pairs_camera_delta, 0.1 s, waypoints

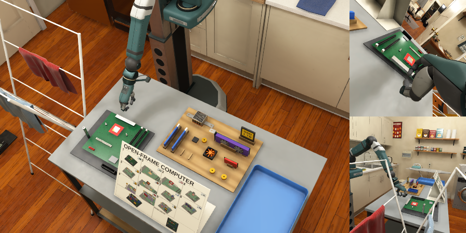R -230 -50 1866, 9 56 82, -55 72 -43, 6, tips 17 32 106, 18 62 108, 6 44 74. Base. Camera 1547, -9 -57 -82

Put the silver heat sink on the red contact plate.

position x=+42 y=-60 z=+30 rotation rx=+0.3 ry=+0.4 rz=+0.1 grip=+1 thumb thumb_x=+0 thumb_y=+0 thumb_z=+0 index index_x=+0 index_y=+0 index_z=+0 middle middle_x=+0 middle_y=+0 middle_z=-1 | base forward=-1 left=+0 turn_left=+0.0
